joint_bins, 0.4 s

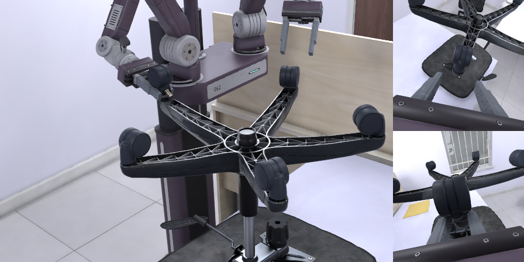R joints 96 16 133 79 75 -149, 277 -472 533, 95 -8 -31, -8 -100 2, 31. L joints -25 25 69 30 58 -51, 493 -135 603, 26 -59 -77, -92 -40 0, 70. Torso joints 827. Camera 1376 -1449 1123, -64 63 -44, 73 68 -6

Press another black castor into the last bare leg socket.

130 126 129 132 137 122 0 129 127 130 129 128 127 162 128
